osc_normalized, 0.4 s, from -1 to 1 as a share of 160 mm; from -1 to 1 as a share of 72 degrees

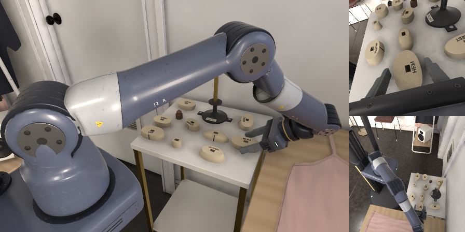R 536 -169 21, -18 78 -59, 97 23 0, 74. Base. Camera -46 -388 507, 63 57 -54, 64 -76 -5

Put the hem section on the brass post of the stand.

[-0.003, 0.007, -0.007, -0.006, -0.006, 0.000, 0.10, 0.000, 0.000, 0.000]
